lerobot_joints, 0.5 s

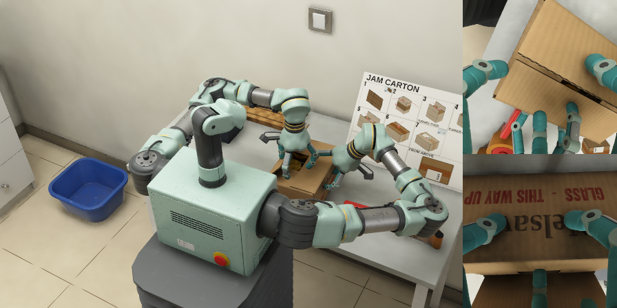R joints 66 47 -62 108 -108 90 59, 465 -128 96, -3 58 -82, -85 41 32, 78, tips 0 -48 146, 39 14 145, -45 26 147. L joints 92 5 -78 104 -130 128 116, 389 -53 166, -2 1 -100, 48 88 0, 84, tips 0 59 146, 39 -23 146, -39 -23 146. Torso joints 303. Base. Camera -826 -604 1380, 64 41 -65, 48 -87 -7
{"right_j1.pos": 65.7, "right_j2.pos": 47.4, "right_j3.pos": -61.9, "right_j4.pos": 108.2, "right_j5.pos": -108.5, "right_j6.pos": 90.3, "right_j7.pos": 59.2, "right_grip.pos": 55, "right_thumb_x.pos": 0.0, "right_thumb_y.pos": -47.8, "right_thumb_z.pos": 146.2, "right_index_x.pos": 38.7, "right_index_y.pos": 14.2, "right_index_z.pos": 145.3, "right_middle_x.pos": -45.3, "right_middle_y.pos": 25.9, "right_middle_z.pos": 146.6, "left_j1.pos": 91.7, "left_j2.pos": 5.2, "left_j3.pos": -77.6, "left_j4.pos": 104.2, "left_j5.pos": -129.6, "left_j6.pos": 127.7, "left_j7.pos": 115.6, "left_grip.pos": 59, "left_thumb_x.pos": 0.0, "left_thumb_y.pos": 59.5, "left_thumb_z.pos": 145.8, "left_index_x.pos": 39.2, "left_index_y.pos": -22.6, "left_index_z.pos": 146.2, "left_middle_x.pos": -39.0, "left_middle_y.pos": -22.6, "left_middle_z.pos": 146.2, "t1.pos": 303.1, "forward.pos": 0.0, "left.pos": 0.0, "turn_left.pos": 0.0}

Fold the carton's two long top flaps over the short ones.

{"right_j1.pos": 65.7, "right_j2.pos": 46.5, "right_j3.pos": -62.3, "right_j4.pos": 108.0, "right_j5.pos": -108.7, "right_j6.pos": 90.2, "right_j7.pos": 59.3, "right_grip.pos": 61, "right_thumb_x.pos": 0.0, "right_thumb_y.pos": -49.7, "right_thumb_z.pos": 146.2, "right_index_x.pos": 43.5, "right_index_y.pos": 24.6, "right_index_z.pos": 145.9, "right_middle_x.pos": -47.9, "right_middle_y.pos": 27.4, "right_middle_z.pos": 146.4, "left_j1.pos": 86.7, "left_j2.pos": 4.9, "left_j3.pos": -80.2, "left_j4.pos": 104.5, "left_j5.pos": -132.6, "left_j6.pos": 123.9, "left_j7.pos": 117.0, "left_grip.pos": 64, "left_thumb_x.pos": 0.0, "left_thumb_y.pos": 56.2, "left_thumb_z.pos": 146.9, "left_index_x.pos": 46.2, "left_index_y.pos": -26.6, "left_index_z.pos": 147.2, "left_middle_x.pos": -46.0, "left_middle_y.pos": -26.6, "left_middle_z.pos": 147.2, "t1.pos": 302.8, "forward.pos": 0.1, "left.pos": 0.1, "turn_left.pos": 0.0}
